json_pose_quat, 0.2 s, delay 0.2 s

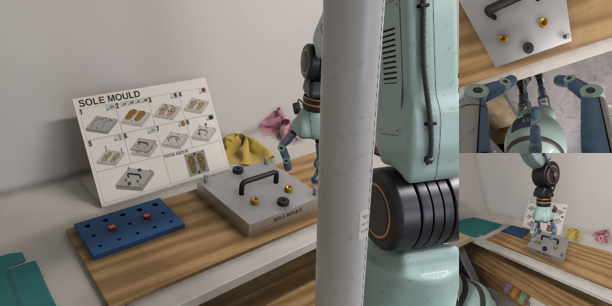R 316 -143 190, 2 0 -100, -76 -65 -1, 70, tips 0 -43 147, 37 21 147, -37 21 147. Base. Camera -297 527 657, 73 -53 -44, -58 -82 3
{"arm": {"position": [0.316, -0.143, 0.190], "rotation": [0.003, -0.909, 0.416, -0.011], "gripper": 0.070, "thumb": [0.000, -0.043, 0.147], "index": [0.037, 0.021, 0.147], "middle": [-0.037, 0.021, 0.147]}, "base": [0.000, 0.000, 0.000]}

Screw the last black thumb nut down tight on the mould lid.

{"done": true}
